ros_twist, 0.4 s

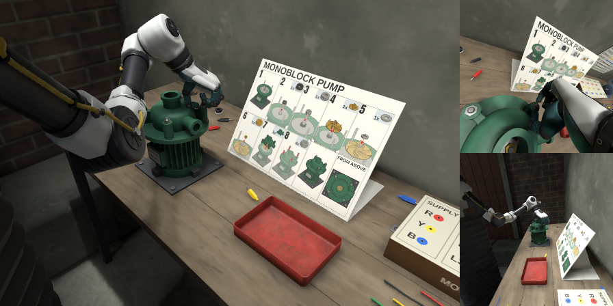R 480 -465 189, 1 9 -100, 12 -99 -9, 9, tips 17 30 106, 18 64 108, 6 43 75, -10 40 66, -22 39 59. Base. Camera -315 -450 592, 82 -9 -57, -11 -99 -1

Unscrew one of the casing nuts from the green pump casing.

twist: {linear: {x: 0.002, y: 0.000, z: -0.001}, angular: {x: -0.01, y: -0.02, z: 0.11}}
gripper: {position: 0.002}
thumb: {thumb_x: 0.000, thumb_y: 0.008, thumb_z: 0.000}
index: {index_x: 0.000, index_y: -0.013, index_z: 0.000}
middle: {middle_x: 0.000, middle_y: 0.000, middle_z: 0.000}
ring: {ring_x: 0.000, ring_y: 0.000, ring_z: 0.000}
little: {little_x: 0.000, little_y: 0.000, little_z: 0.000}
cmd_vel: {linear: {x: 0.000, y: 0.000}, angular: {z: -0.002}}
